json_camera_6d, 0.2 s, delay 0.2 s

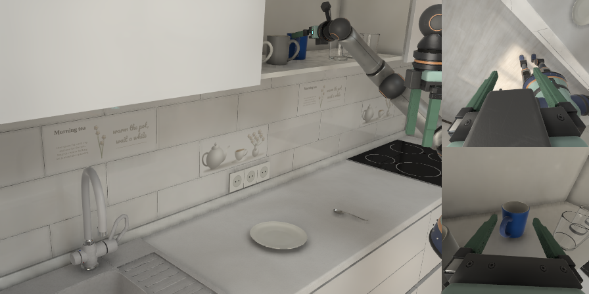R 307 -403 1688, -30 -13 94, 95 -5 30, 80. L 414 -26 976, -3 95 30, 1 -30 95, 80. Camera 1701, 3 -95 -30
{"right": {"position": [0.307, -0.403, 1.688], "rotation": [-0.014, -0.990, -0.137, 0.953, -0.055, 0.297], "gripper": 0.080}, "left": {"position": [0.414, -0.026, 0.976], "rotation": [-0.999, -0.035, 0.002, 0.013, -0.303, 0.953], "gripper": 0.080}}

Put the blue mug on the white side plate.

{"right": {"position": [0.293, -0.409, 1.733], "rotation": [-0.013, -0.990, -0.138, 0.955, -0.053, 0.292], "gripper": 0.080}, "left": {"position": [0.414, -0.026, 0.976], "rotation": [-0.999, -0.035, 0.002, 0.013, -0.303, 0.953], "gripper": 0.080}}
